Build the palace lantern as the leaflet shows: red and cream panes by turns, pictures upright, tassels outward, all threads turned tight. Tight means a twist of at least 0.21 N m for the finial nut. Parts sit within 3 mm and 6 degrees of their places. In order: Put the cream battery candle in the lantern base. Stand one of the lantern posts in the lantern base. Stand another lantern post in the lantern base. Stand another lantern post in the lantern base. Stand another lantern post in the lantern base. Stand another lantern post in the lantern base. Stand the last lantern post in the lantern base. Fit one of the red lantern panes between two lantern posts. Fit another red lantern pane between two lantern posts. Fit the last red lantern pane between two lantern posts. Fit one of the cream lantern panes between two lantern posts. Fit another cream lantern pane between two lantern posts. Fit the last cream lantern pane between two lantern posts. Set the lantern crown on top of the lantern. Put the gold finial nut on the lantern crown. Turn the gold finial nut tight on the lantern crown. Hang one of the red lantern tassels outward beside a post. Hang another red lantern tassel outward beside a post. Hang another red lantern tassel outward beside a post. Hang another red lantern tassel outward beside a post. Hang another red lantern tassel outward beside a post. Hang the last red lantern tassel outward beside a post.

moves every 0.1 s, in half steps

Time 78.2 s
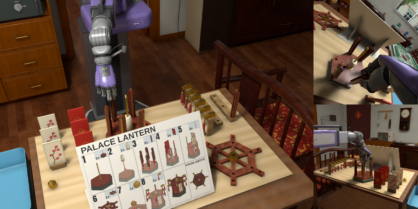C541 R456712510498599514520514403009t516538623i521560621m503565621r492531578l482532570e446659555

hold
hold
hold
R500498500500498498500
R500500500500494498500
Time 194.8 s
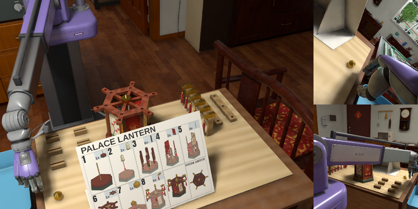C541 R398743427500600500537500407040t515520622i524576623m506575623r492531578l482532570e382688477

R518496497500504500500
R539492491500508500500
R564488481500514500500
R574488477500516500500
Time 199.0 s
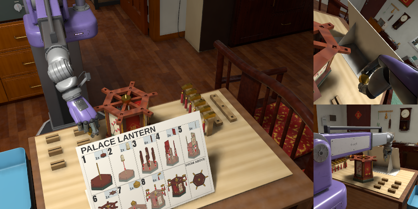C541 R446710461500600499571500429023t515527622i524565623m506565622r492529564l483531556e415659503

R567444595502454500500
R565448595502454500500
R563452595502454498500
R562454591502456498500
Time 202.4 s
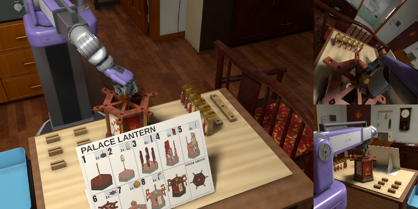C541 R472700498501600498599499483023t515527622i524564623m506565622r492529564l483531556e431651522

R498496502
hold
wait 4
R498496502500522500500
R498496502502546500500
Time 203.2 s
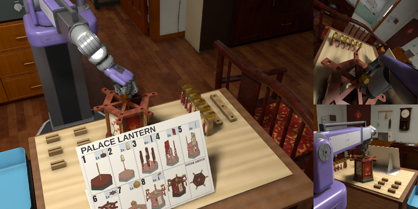C541 R472700498500600499596500474023t515527622i524564623m506565622r492529564l483531556e431651523

R498498502502578500500
R498498500500602500500
R498496500498612500500
R498496500498614500500
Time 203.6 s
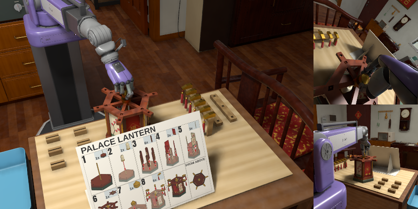C541 R472700498500600501557501418023t514527622i524564623m506566622r492529564l483531556e436651537

R498498500498616500500
R498498500498618500500
R498496500498618502500
R498496500498618502500
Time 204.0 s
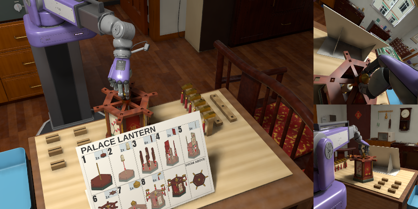C541 R472700497500600501478501402023t514528622i524564623m506566622r492529564l483531556e454651544

R496498500498616502500
R496498500500616502500t504512496i498491498m500495499
R496496500500616502500
R496496500502612502500
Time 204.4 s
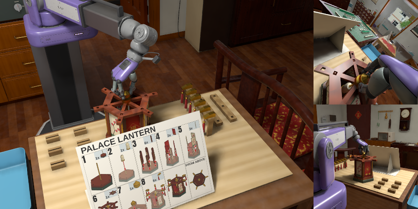C541 R471700497501600500419500441023t515527622i524565623m506565622r492529564l483531556e473651535

R496496500502592502500
R496496498502568502500
R496496500502536502500
hold
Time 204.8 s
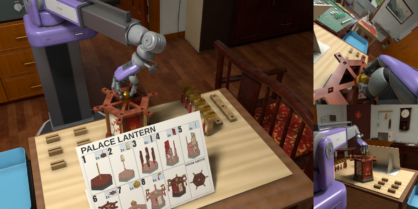C541 R471700497499600500401499487023t516527622i524564623m506565623r492529564l483531556e481651523

hold
R498498500t501510497i499494499m500497499r500500499
R498498500500498500500t500503500i500498500m500499500
Rt500499500i500501500m500501500r499500500
R496498500500494498500r499500500
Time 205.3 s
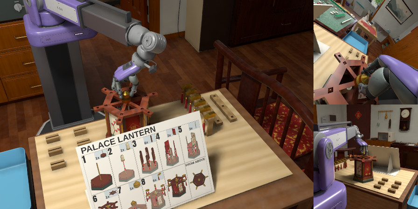C541 R471700497499600501401499486024t515526623i524565623m506566623r492529564l483531556e481651522

R498498500500480498500t501499500i500501500m500501500r500500499
R498498502500458500500i500501500m500501500r500500499
R498498502500426500500t501497500i500503500m500503500
R498498502498400500500t500497500i500507500m500506500r500500503l500500502
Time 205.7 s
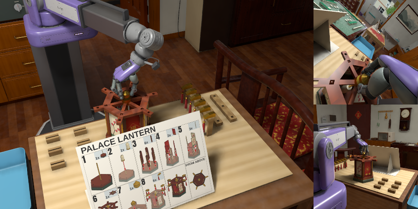C541 R471700497499600501409500458028t516524622i524566623m506568623r492529565l483531556e477651529

R498496502498388500500t499498500r500501507l500500507
R498496504498386500500i500504499m500503500r500501505l500500510
R498496502498386498500r500501503l500501510
R498498502500384498500r500501503
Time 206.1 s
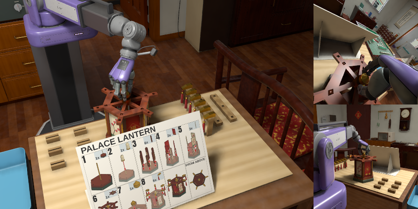C541 R472700497499600500467500406035t515522622i524572623m506572623r492530571l483531564e460651542

R498498504500384498500r500501503l499501504
R496498504498384498500r499501503l500501502
R496498502498384496500r499501503l500501502
R496498500500386496500t500501499l501501502
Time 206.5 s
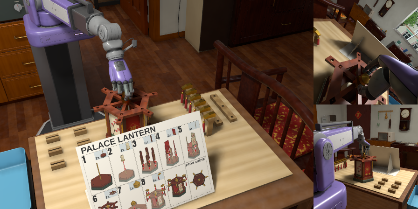C541 R472700498498600500538500407035t515522622i524572623m506572623r492531575l481532568e441651541

R496498500500384496500r500500502
R496498500502386496500
R496498500502386498500r500500501l500500501
R496498500502388498500l500500501
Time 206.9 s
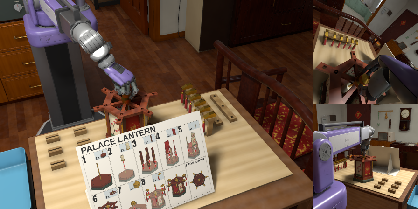C541 R472700498499600499596501473034t515523622i524572623m506572623r491531578l482533569e432651524

R496496500502406496500
R496496500502432498500
R496498502502462498500
hold
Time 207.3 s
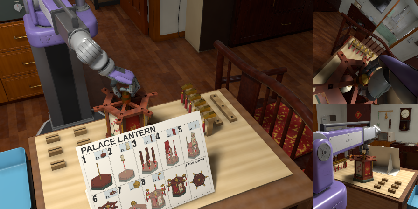C541 R472700498501600498597500523034t515523622i524572623m506572623r491531578l482532570e433651511

hold
hold
R498498500502502500500t500502500i500499500m500497500
R498498502502504500500t500504500i500495500m500495500
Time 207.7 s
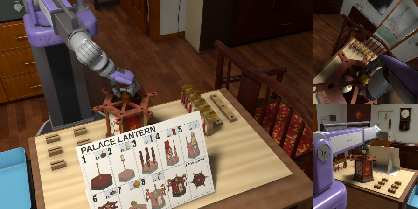C541 R472700498501600500597499524034t515523622i524572623m506572623r491531578l482532570e433651510

R498498502500504500500i500492500
Rt500503500i500497500m500495500
Rt500499500i500497500m500496500
R498496500500504500500t500501500i499501500m500499500
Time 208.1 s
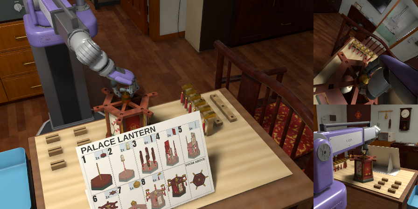C541 R472700498501600500598499522026t515525622i524566623m506567623r491531578l482532570e433651511

R498498500500520500500t500507499i499498500m500498499r500499497l501500499
R498498500502542502500t500507499r500499496l501499496
R498498502502572502500t500506499m500497499
R498498502500598500500t502505499i500497500r500499496l501499496
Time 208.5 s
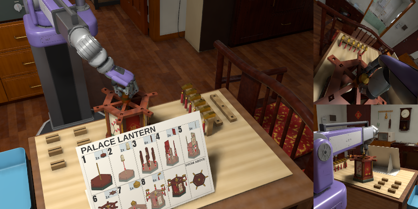C541 R472700498499600501599501485025t514527622i523566623m506566623r491531575l482532566e432651517

R498498502498614498500t502507498i500496499m500496499r500499496l501500496
R498498502498616500500t502508498r500499496
R500498500498616500500t502509498i499495499m500495499r500499496l501500496
R500498500498616500500t502510497m500494498r500499496l501500496
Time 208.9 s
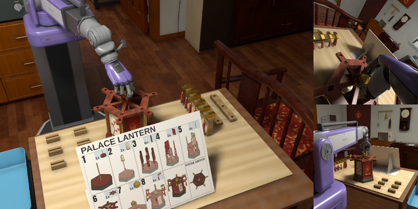C541 R472700498500600502564501423024t514527622i524566623m506566623r491530571l483531562e436651536

R500498500496616500500t503511497i499494499m500494498r500499496
R498498500498616502500r500499496l501500497
R498498500498616502500r500500496l501500498
R498498500498616502500r500500496
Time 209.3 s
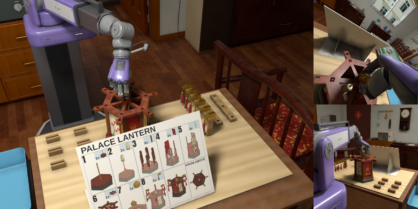C541 R471700497501600500478501402023t515527622i524565623m506566623r492529567l483531558e453651544

R498498500500618502500
R498498498500618502500
R496498500500616502500r500500497
R496498500502614502500
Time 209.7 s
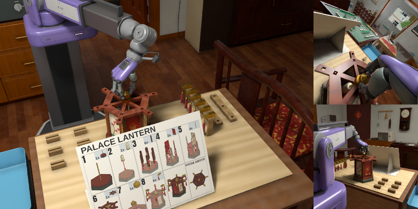C541 R471700498501600499414501449023t515527622i524565623m506565623r492528565l484531557e472651535

R496496500502594502500
R496496498502566502500
R496498500502536502500
hold
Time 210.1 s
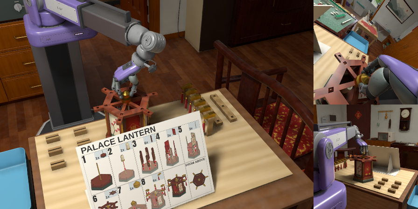C541 R471700497500600499401500486023t515527622i524565623m506565623r492528565l484531557e480651523

R496496500502504500500
hold
hold
R498498500500498500500t502509498i499496499m500496499l501500500
R498498500500496500500t501503500i500499500m500499500r500500499l500499500
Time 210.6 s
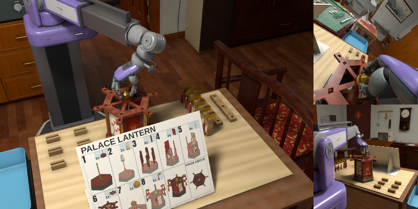C541 R471700497500600500401500488023t515527622i524565623m506565623r492528565l484531557e480651522

Rt500499500i500501500m500501500r500500501l500500501
R496496500500496500500r500500501l500500501
R498498500500480500500t500499500i500501500m500501500r499500500
R498498502500458500500i500501500m500501500r500500499
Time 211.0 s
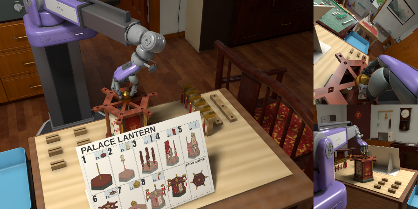C541 R471700497500600500402500481027t514525622i524566623m506567623r492528566l483531557e480651524

R500498504500426500500t500498500i500503500m500503500
R498498502498400500500t500497500i500504500m500504500
R498498502498388500500
R498496502498386500500t500499500i500503500m500503500r500500503l500500502
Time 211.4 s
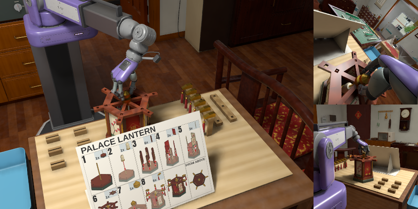C541 R472700497500600500432500427033t514523622i524570623m506571623r492528565l483531557e470651537

R498496502500384498500r500500505l499500509
R498498504500382498500r499502509l499500506
R498498504498384498500l499501509
R496498502498386498500r499501504l500501505
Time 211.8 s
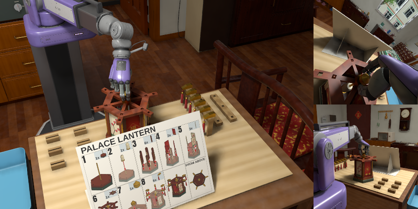C541 R472700498499600501508501400034t514522622i524571623m506572623r492530573l482531564e450651543

R496498502500386496500r500502504l500501506
R496498500500386496500r500501503l500501502
R496496500500384496500l500501502
R496498500500384498500l500501502
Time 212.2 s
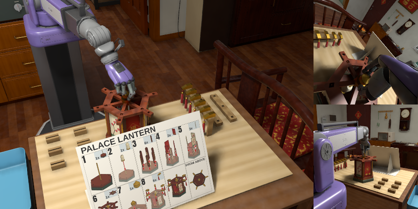C541 R472700498499600500571501429034t514523622i524572623m506572623r492531577l482532569e435651534

R496498500502384498500
R496498500502388496500
R498496500502408496500
R498496502504432498500
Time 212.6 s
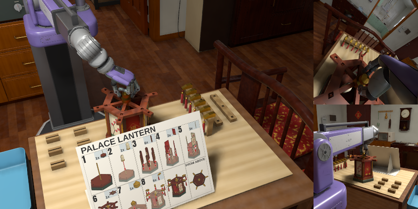C541 R472700498500600499600500508034t514523622i524572623m506572623r491531578l482533570e432651515

R496498502504462500500
hold
hold
hold
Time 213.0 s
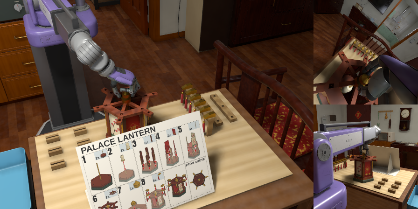C541 R471700498500600500597500524034t514523622i524572623m506572623r491531578l482533570e434651510

R498498502500502500500t501504500i500497500m500496500
R498498502500504500500t501506500i500496500m500495500
Ri500496500m500495500
Rt500505500i500495500m500495500
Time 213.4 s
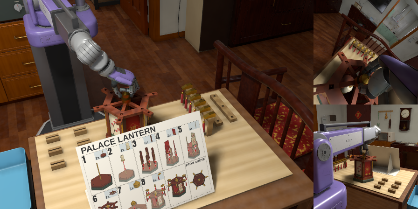C541 R471700498500600500597500522026t515526622i524568623m506568623r491531578l482533570e434651510

Rt500503499i499500500m500499500
R498498500500504498500t501507498i499498500m500497499r500500498l501499499
R498498500500520498500t501511496i499497499m500495498r500499496l501499496
R500498502500542500500l502499496
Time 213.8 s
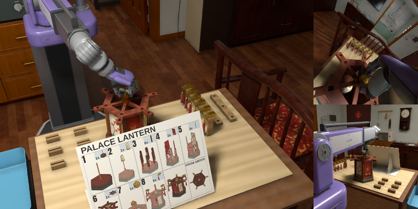C541 R471700498500600501599500517024t515528622i523566623m506567623r491531577l482532569e433651511

R500496502500574500500t501510497i500496499m500495498r500499496l502499496
R500496502498598500500t501511497m500494498r500499496l502500496
R500496502498612500500t502513496i500496499r500499496l501499496
R500496502498614500500i499495499m499494498r500499496l501499496
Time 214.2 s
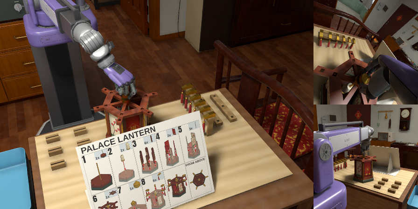C541 R472700498500600501590501456023t514528622i524565623m507566623r492530573l484531563e432651528

R500496500498616500500t503513496r500499496l500499496
R500496500498616500500m499493498r500499496
R498496500496616500500t502513497r500499496l500500498
R498496500496616502500r500499496l500501498
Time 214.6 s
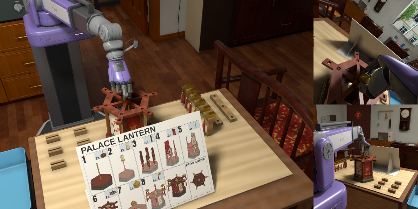C541 R472701498501600501519501402023t515528622i523566623m506566623r492528568l483530559e444651542

R498496500498616502500
R498496498500616502500
R496498498500616502500r500500497
R496498500500616502500
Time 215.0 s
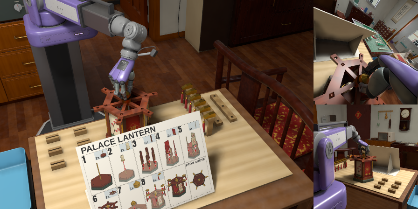C541 R472701497501600500441501419023t515528622i523566623m506566623r492528566l483531557e464651541

R496496500500616502500
R496496500500614502500
R496496500502592504500
R496496500502568502500
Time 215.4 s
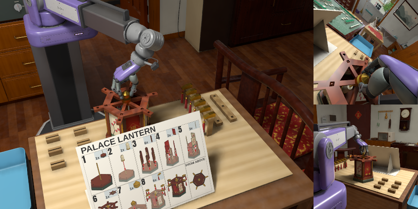C541 R472700497500600499403500477023t515528622i523566623m506566623r492528565l483531557e479651527

R496496502502536502500
hold
R496496502502504500500t501511497i499496499m500494498r500501498
hold
